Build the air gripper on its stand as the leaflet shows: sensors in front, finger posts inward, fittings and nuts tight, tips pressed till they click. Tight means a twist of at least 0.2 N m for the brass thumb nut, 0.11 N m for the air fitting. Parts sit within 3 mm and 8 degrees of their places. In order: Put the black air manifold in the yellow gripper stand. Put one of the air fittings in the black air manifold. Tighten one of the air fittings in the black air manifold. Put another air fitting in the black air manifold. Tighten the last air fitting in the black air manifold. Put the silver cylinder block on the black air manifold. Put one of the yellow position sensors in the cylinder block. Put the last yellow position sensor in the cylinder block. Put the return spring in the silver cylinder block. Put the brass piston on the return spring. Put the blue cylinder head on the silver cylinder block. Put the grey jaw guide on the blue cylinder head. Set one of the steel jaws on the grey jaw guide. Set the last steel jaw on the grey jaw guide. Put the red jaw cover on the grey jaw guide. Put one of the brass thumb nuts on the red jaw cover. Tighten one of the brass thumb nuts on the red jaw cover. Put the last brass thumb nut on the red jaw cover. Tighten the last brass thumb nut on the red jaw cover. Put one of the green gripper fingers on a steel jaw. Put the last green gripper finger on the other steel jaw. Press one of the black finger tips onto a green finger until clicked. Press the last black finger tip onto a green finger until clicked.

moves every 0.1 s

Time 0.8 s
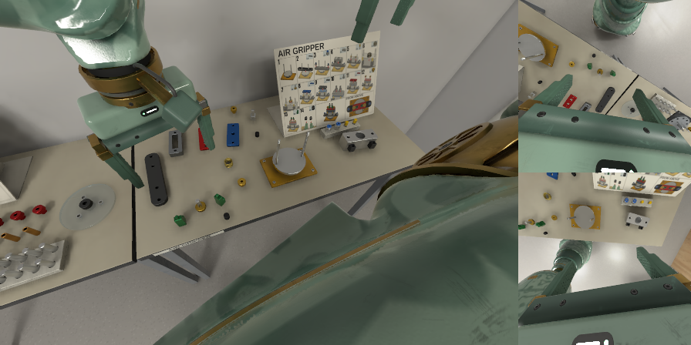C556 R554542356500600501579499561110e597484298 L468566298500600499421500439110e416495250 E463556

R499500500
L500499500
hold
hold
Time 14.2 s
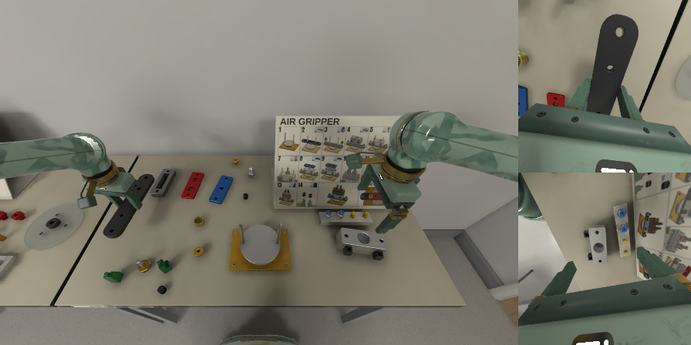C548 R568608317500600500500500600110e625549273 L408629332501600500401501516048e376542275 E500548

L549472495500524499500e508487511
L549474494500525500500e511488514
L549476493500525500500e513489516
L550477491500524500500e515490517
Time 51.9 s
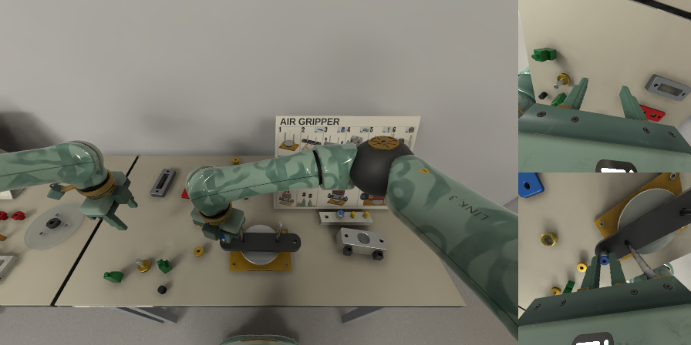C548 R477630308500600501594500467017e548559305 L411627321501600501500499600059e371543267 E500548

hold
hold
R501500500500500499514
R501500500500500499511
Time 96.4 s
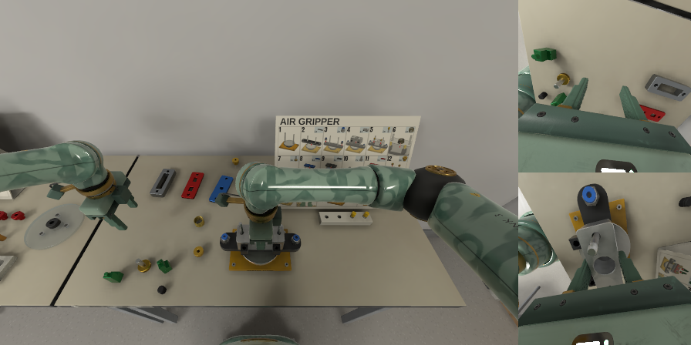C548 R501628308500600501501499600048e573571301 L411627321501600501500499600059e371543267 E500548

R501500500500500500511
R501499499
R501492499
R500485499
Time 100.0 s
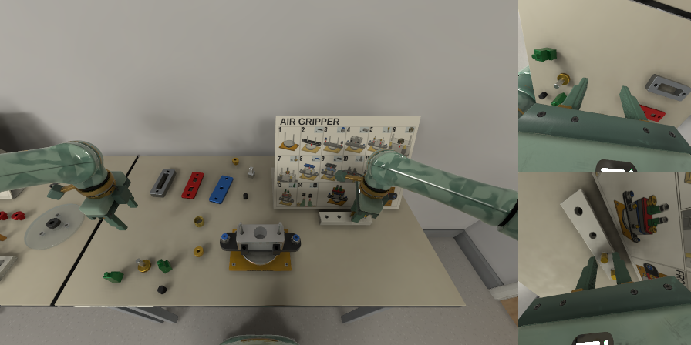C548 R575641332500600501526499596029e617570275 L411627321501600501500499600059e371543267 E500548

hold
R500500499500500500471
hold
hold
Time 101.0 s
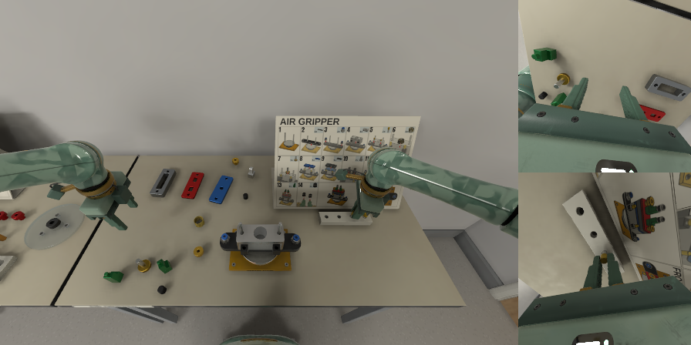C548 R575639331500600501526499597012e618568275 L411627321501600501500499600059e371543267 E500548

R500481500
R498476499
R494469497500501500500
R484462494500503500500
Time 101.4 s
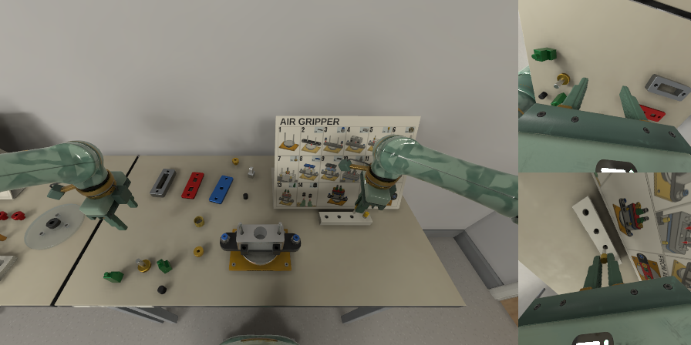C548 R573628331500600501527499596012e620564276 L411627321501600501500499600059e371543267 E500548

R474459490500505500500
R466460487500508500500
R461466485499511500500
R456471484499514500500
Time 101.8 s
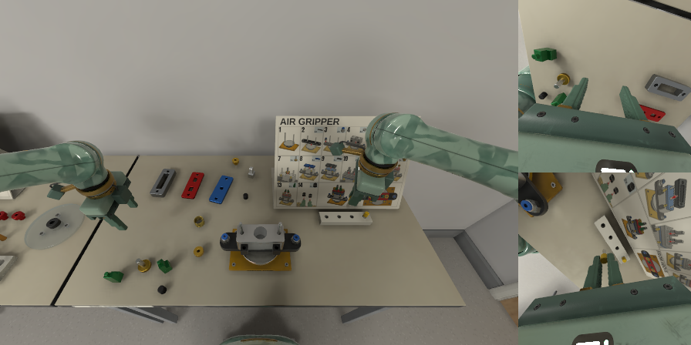C548 R560612326500600502538498593012e618557281 L411627321501600501500499600059e371543267 E500548

R453474483499517501500
R452476482499519501500
R452479481499520500500
R451482480500522500500
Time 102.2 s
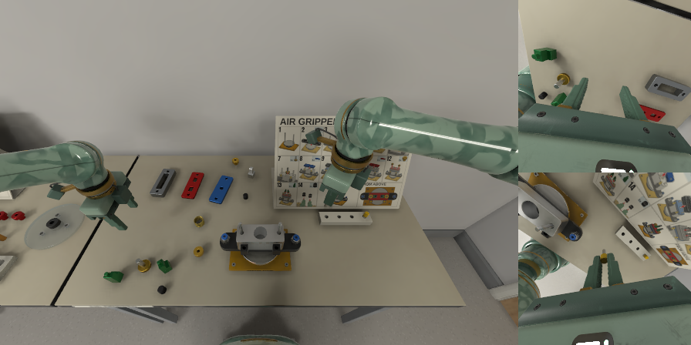C548 R540602319500600501561499579012e607550292 L411627321501600501500499600059e371543267 E500548

R450484480500523501500
R450486480500524501500
R449489480500526501500e457483522
R449493480500528501500e454485519
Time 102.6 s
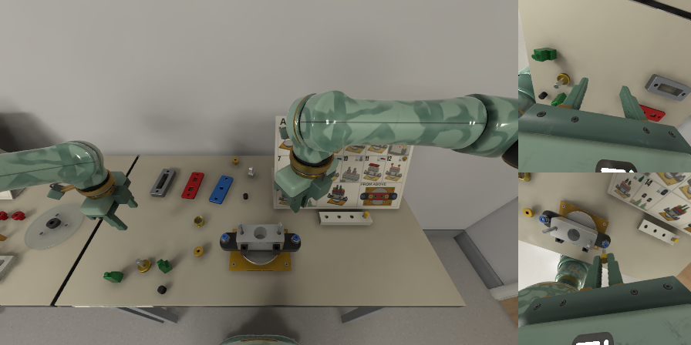C548 R519596310500600501585499553012e591541303 L411627321501600501500499600059e371543267 E500548

R450497480499528501500e452486515
R451504480499529501500e451490512
R454514480500528501500e453498508 Le500498501
R463527484500522501500e461511505
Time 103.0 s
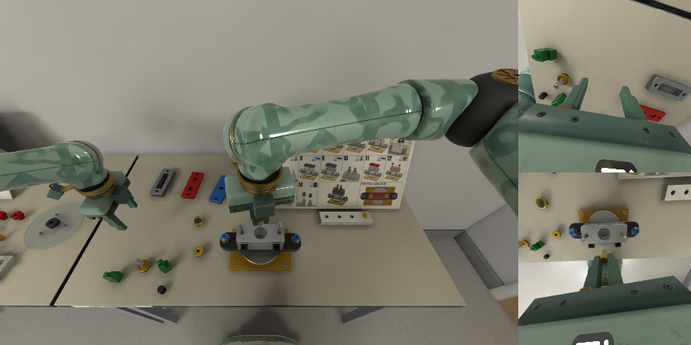C548 R499598302501600500599499514012e569536308 L411626321501600501500499600059e371542267 E500548

R474534490501514502500e473521502
R486536494500508502500e486526500
R494530497e494523499
R499521499e500517499
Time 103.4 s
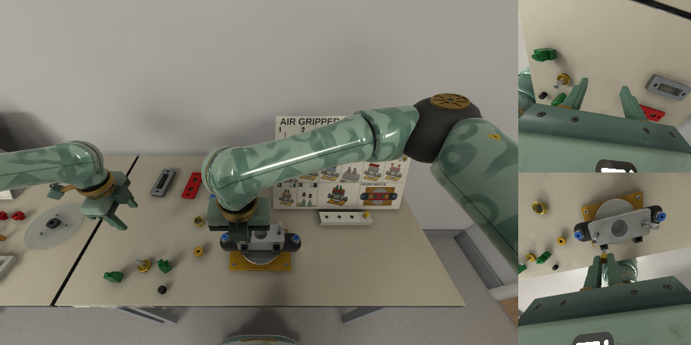C548 R491611299500600500600500500012e562545308 L411627321501600501500499600059e371542267 E500548

R500513500e500512499
R500506500501500500500
hold
hold
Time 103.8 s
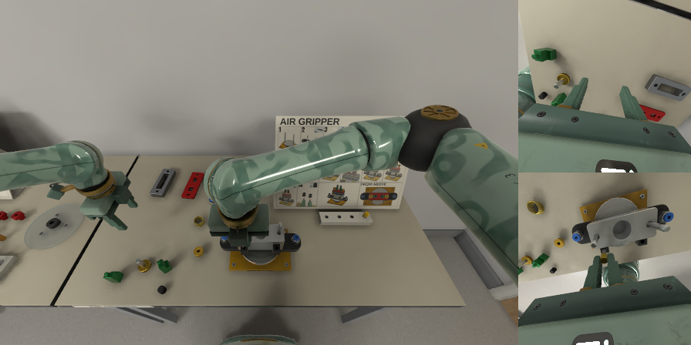C548 R491616299499600501600501500012e561548308 L411627321501600501500499600059e371542267 E500548

hold
R501501500
R501502500
R501503500
R500504500
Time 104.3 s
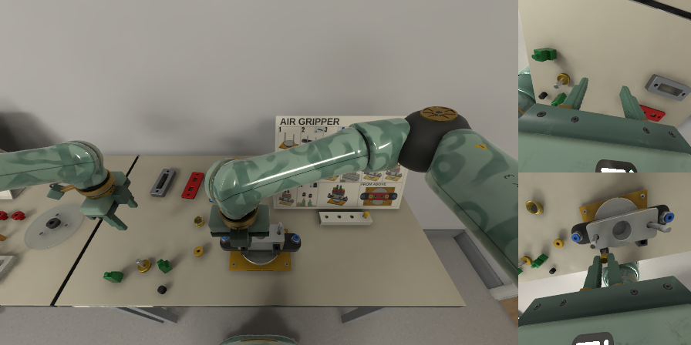C548 R491617299499600501600501500012e562549308 L411627321501600501500499600059e371542267 E500548

R500505500
R500504499
R500503499
R501503500
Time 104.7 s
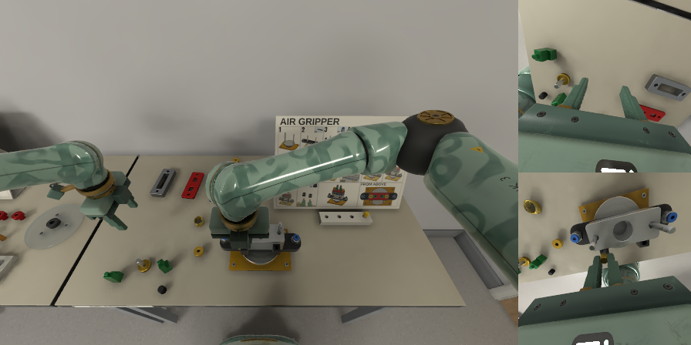C548 R491618299499600501600501500012e561550308 L411627321501600501500499600059e371542267 E500548

hold
hold
R500500500500500500500
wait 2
R501503500
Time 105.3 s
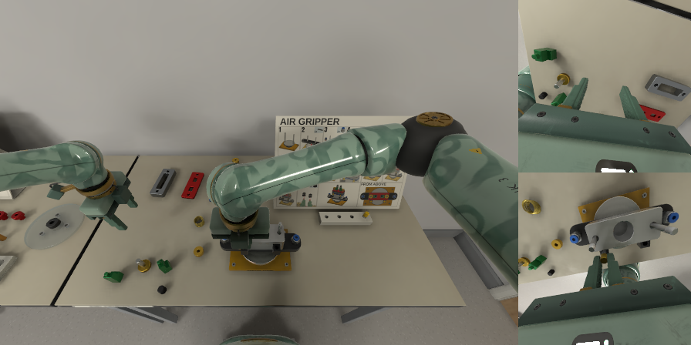C548 R491619299499600500600501500012e562551308 L411627321501600501500499600059e371542267 E500548

R501505500
R501507500
R500507500
R500506500
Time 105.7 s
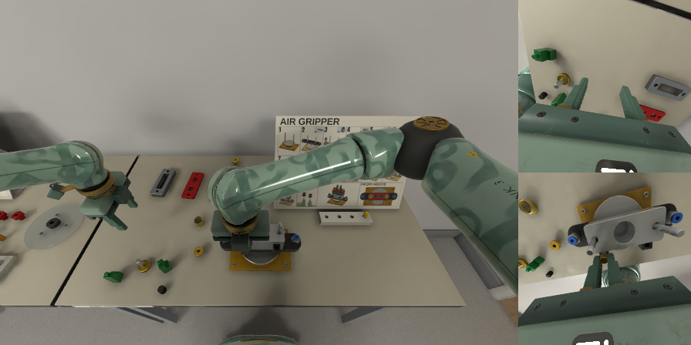C548 R491622299499600500600501500012e562553307 L411627321501600501500499600059e371542267 E500548

R500504500
hold
hold
hold
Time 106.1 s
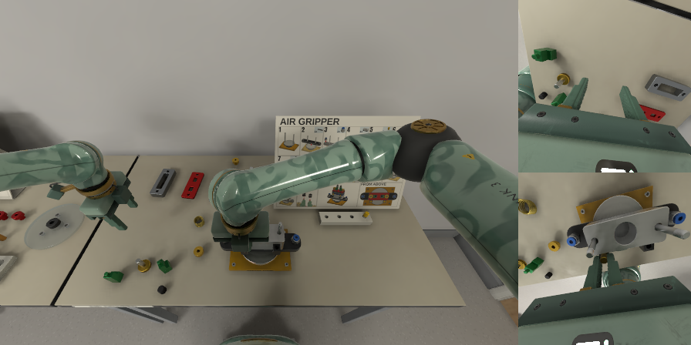C548 R491623299499600500600501500012e561553307 L411627321501600501500499600059e371542267 E500548

R500500500500500500514
R500500500500500500511
hold
hold
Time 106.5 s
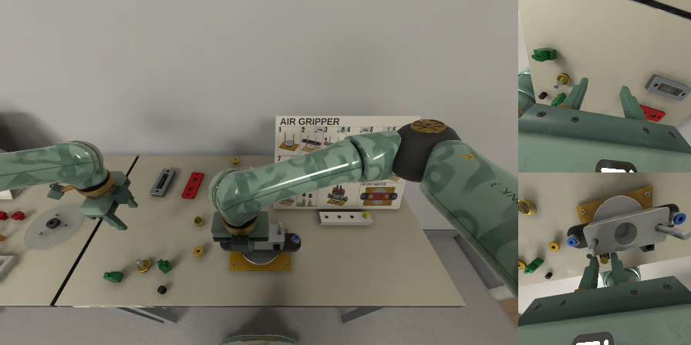C548 R491623299499600500600501500023e561553307 L411627321501600501500499600059e371542267 E500548

R501496499
R501488499
R503481499
R506476499
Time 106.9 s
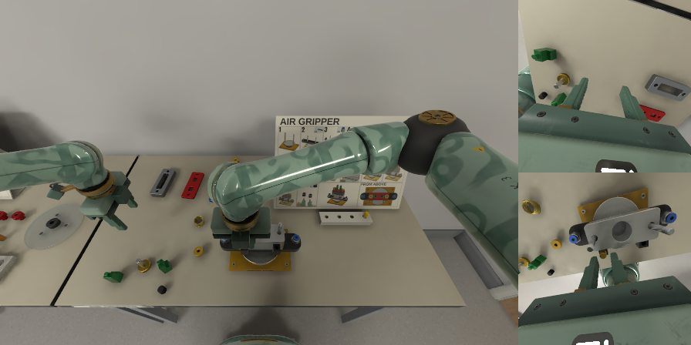C548 R492617299499600500600501500023e562550308 L411627321501600501500499600059e371542267 E500548

R519480496
R538488495e537492497
R554497497500500500506e553500492
R562504500e561504485
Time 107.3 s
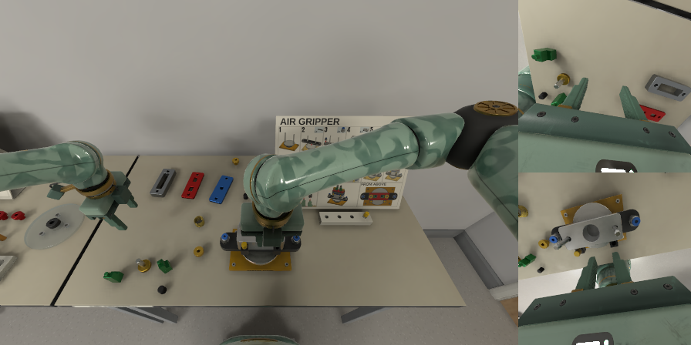C548 R509613298498600501600502500029e577546307 L411627321501600501500499600059e371542267 E500548

R565508505e565505478
R565509510e564506471
R563509515e559505467
R563509519e554504463
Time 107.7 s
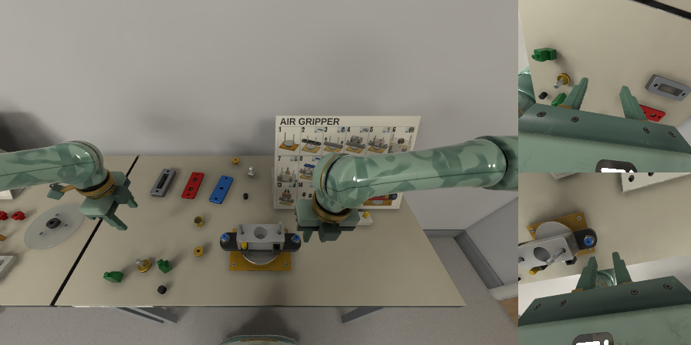C548 R536616303498600501600502500029e604548295 L411626321501600501500499600059e371542267 E500548

R562509523
R561509526
R559509529
R557510532
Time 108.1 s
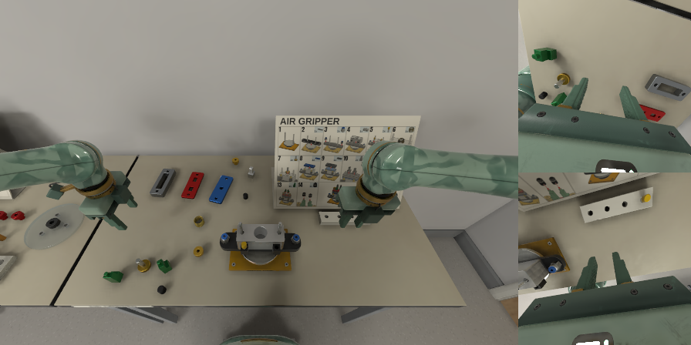C548 R561620314499600501600501500029e621549280 L411626321501600501500499600059e371542267 E500548

R554511534
R551512535
R543514532
R531518525
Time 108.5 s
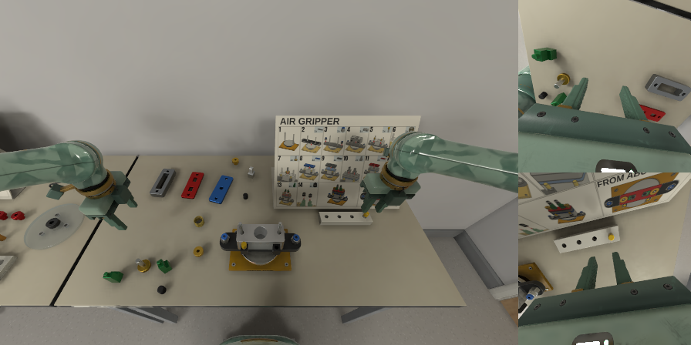C548 R579625327499600500600501500029e625550274 L411626321501600501500499600059e371542267 E500548

R519518516
R508515508501500499500
R501510502
hold
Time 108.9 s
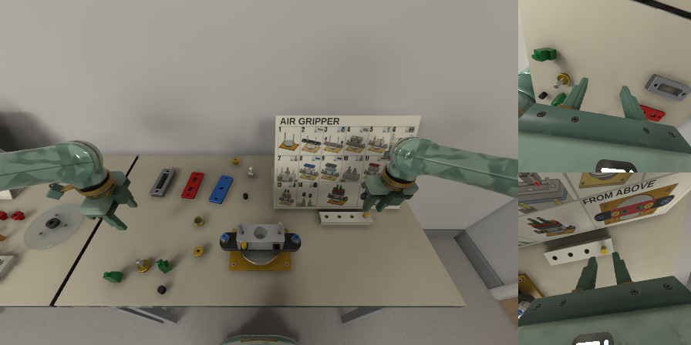C548 R584631331500600501600500500029e624553275 L411626321501600501500499600059e371542267 E500548

hold
hold
R500506500
R500512500
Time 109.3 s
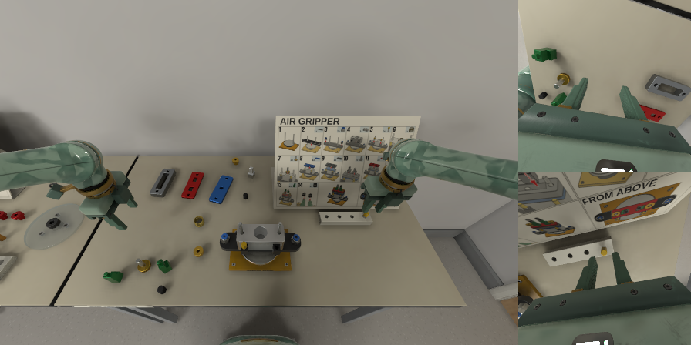C548 R584633331500600501600500500029e623553275 L411626321501600501500499600059e371542267 E500548

R500517500
R500518500
R500514499
R500508499
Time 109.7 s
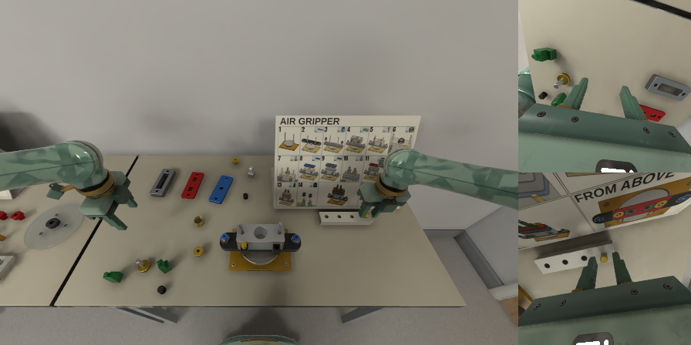C548 R584640331500600501600500500029e622557276 L411626321501600501500499600059e371542267 E500548

R500504500
hold
hold
R500499499500500499471
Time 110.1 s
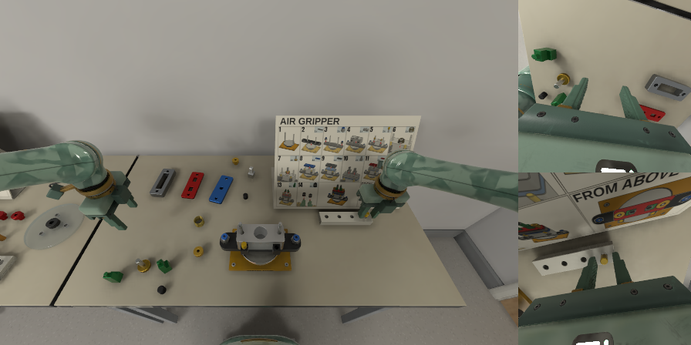C548 R584641331500600501600500500029e622557276 L411626321501600501500499600059e371542267 E500548

hold
hold
hold
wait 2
R500494500
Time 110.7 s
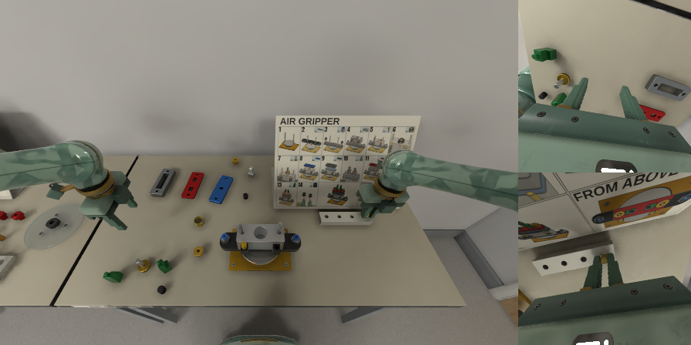C548 R584640331501600501600499500011e622557276 L411626321501600501500499600059e371542267 E500548

R501487500
R501482499
R498481498
R490478496
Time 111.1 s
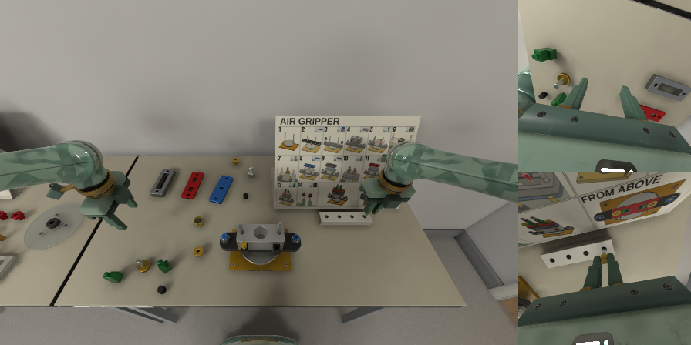C548 R584634331501600501600499500011e623554275 L411626321501600501500499600059e371542267 E500548

R480475492
R467476486
R456479481
R450482479e486491519
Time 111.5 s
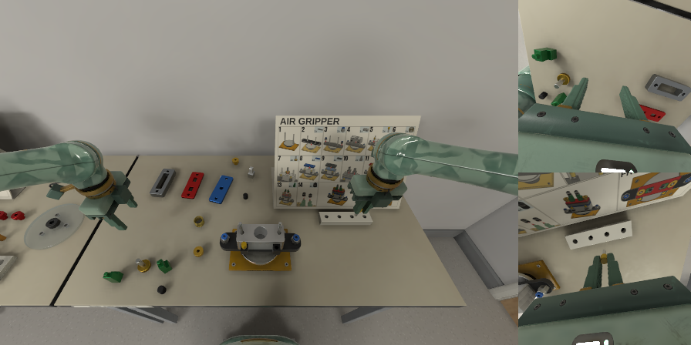C548 R568623324501600502600499500011e622551278 L411626321501600501500499600059e371542267 E500548

R449484479
R449486478
R449487477
R449486477
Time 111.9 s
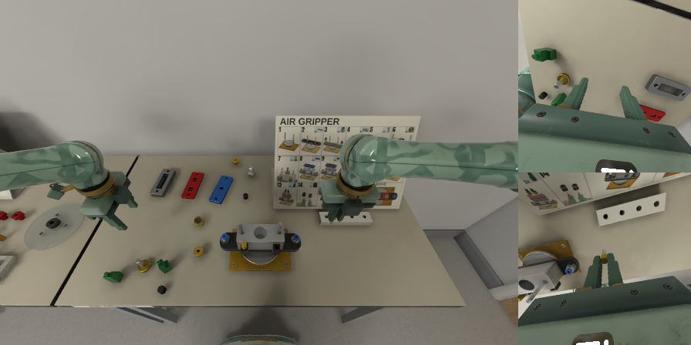C548 R549618316501600501600499500011e613548288 L411627321501600501500499600059e371542267 E500548

R449485477
R450486477
R449486477
R450487477
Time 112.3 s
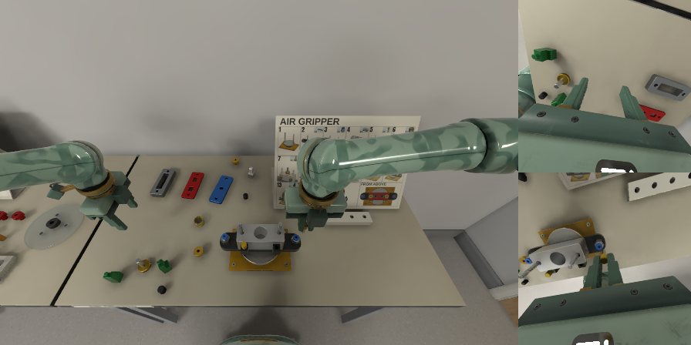C548 R525612306501600501600499500011e597544299 L411627321501600501500499600059e371542267 E500548

R453491477
R465501482
R477510488
R489514494
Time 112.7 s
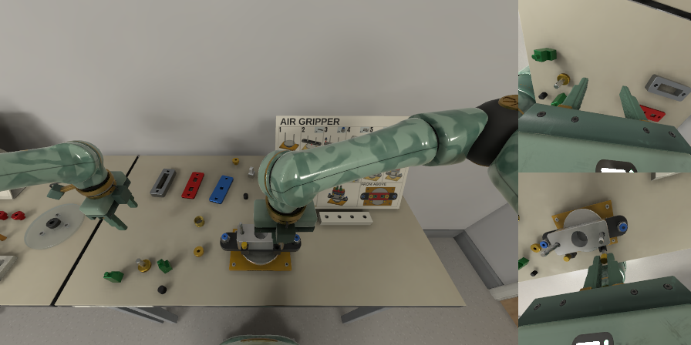C548 R512612299501600501600499500011e582543306 L411627321501600501500499600059e371542267 E500548

R497511498
R500506500
hold
hold
hold
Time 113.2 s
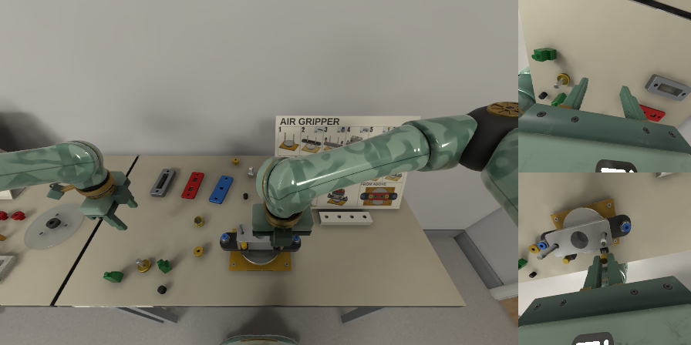C548 R511616299500600501600500500011e581546306 L411627321501600501500499600059e371542267 E500548

R501501499
R501502499
R500503500
R500504500
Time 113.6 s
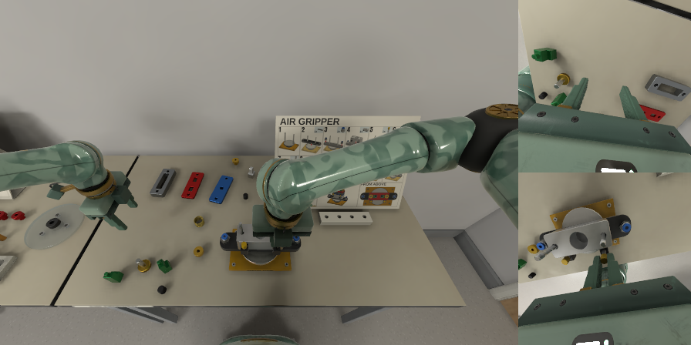C548 R511617299500600501600500500011e581546306 L411627321501600501500499600059e371542267 E500548

R500505500e501508499
R500504500
R500503500
R500502499
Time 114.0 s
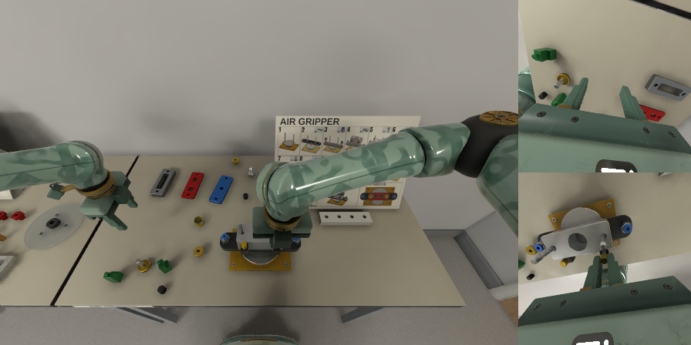C548 R511619299500600501600500500011e581549305 L411627321501600501500499600059e371542267 E500548

R500501499
hold
hold
R501503500
R501505500
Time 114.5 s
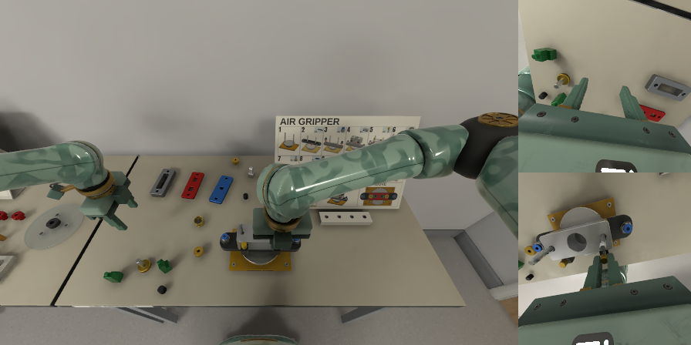C548 R511620299500600501600500500011e581549305 L411627321501600501500499600059e371542267 E500548

R500507500
R500507500500500500500
R500506499
R500504499
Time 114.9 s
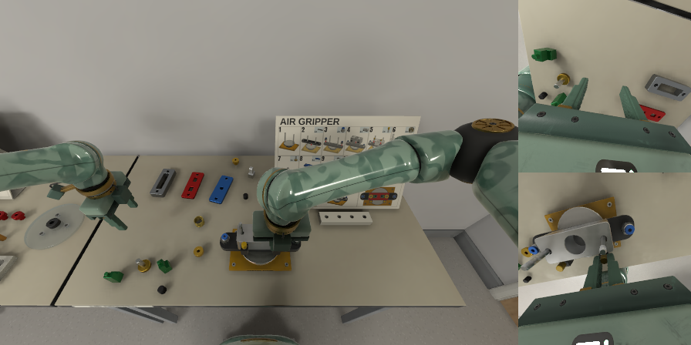C548 R511622299500600500600500500011e581551305 L411627321501600501500499600059e371542267 E500548

hold
hold
hold
R500500500500500500515
R500500500500500500511
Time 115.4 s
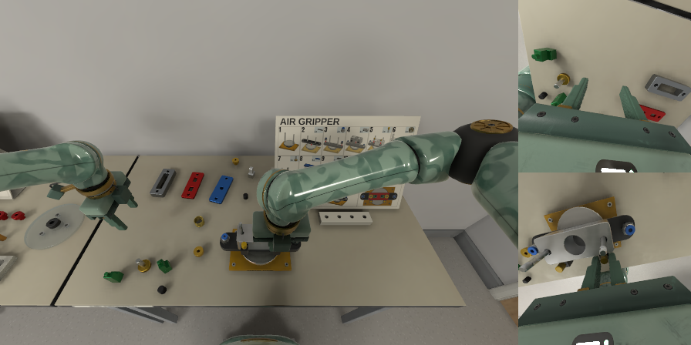C548 R511623299500600500600500500016e581552305 L411627321501600501500499600059e371542267 E500548

hold
hold
R501495499 L504500500500500500487
R501487499 L510501501500501500500
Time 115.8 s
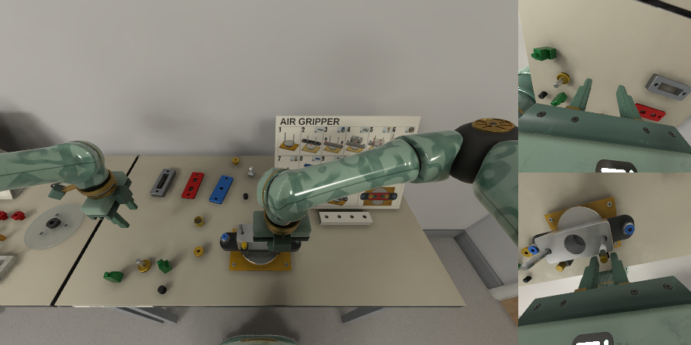C548 R511621299500600500600500500022e581551305 L412627321501600501500499600046e371542268 E500548

R503481500 L522504503500503500500
R508477500 L537508506500507500500
R522482501 L549508508500509500500
R541493503 L557506509500511500500
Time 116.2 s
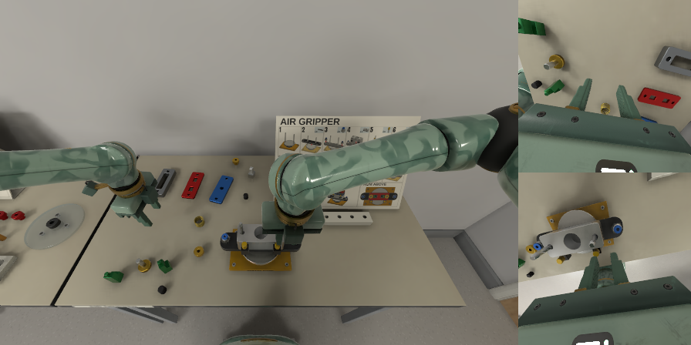C548 R516614299500600501600500500022e586545304 L425630324501600500509500600046e378544278 E500548

R556503503e556504474 L560503509500511500500e535502539
R564508503e562508464 L559502509500511500500e538501537
R566509503 L548505508500509499500
R566508502 L532513505500505499500
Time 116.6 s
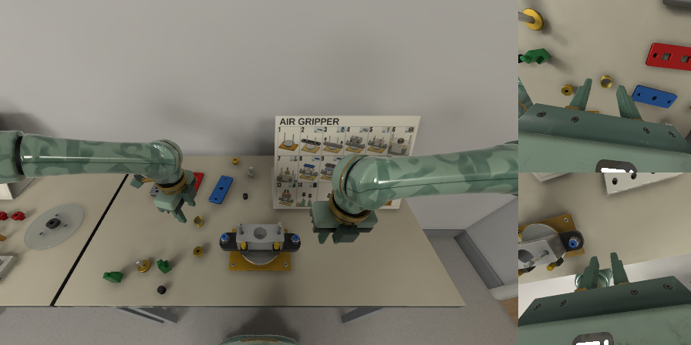C548 R544617301500600501600500500022e610547290 L450632328501600499525500597046e392545292 E500548

R567505502 L518517503
R567502502 L507515500501501500500
R561498501 L501509500
R552496501
